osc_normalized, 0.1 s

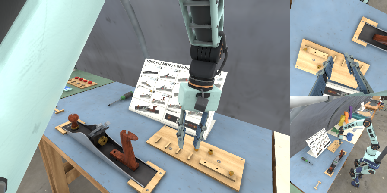R 540 58 104, -1 0 -100, -61 79 1, 38. Base. Camera 136 -51 423, 75 53 -41, 59 -81 4

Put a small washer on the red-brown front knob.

[0.043, -0.040, -0.027, 0.000, -0.006, 0.241, 0.45, 0.000, 0.000, 0.000]
